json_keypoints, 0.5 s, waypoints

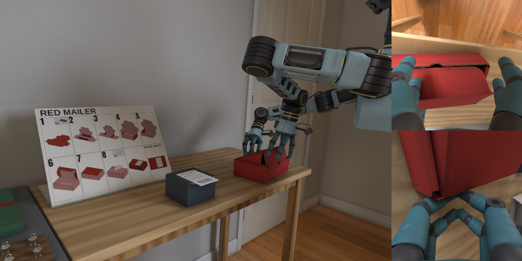R 532 -23 46, -15 64 -75, 9 77 63, 0, tips 19 -3 130, 19 6 131, -19 6 130, -19 -3 130. L 350 79 106, 12 14 -98, -3 99 13, 112, tips 19 66 131, 19 -65 131, -19 -66 131, -19 66 131. Base. Camera -44 1030 361, 64 -74 -18, -75 -66 4
{"right": {"points": [550.1, -100.1, 136.6, 531.5, -30.9, 39.8, 533.3, -15.6, 52.5], "thumb": [18.8, -3.1, 130.3], "index": [18.6, 6.5, 130.7], "middle": [-18.6, 6.5, 130.1], "ring": [-18.6, -3.2, 130.1]}, "left": {"points": [335.4, 62.5, 223.9, 347.8, 144.2, 114.7, 352.2, 13.7, 97.1], "thumb": [18.8, 66.2, 130.7], "index": [18.6, -65.4, 131.0], "middle": [-18.6, -65.6, 131.4], "ring": [-18.6, 65.9, 131.0]}, "base": [0.0, 0.0, 0.000]}

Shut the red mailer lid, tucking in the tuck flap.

{"right": {"points": [549.7, -99.3, 135.8, 530.9, -30.2, 39.0, 532.8, -14.8, 51.7], "thumb": [19.0, 17.9, 117.3], "index": [18.6, -24.9, 109.0], "middle": [-18.6, -23.5, 109.5], "ring": [-18.6, 26.5, 108.5]}, "left": {"points": [319.7, 61.4, 202.3, 340.7, 144.0, 95.2, 347.9, 13.7, 77.1], "thumb": [18.8, 66.3, 130.6], "index": [18.6, -66.1, 131.4], "middle": [-18.6, -64.9, 131.6], "ring": [-18.6, 65.8, 131.7]}, "base": [0.1, 0.2, 0.000]}
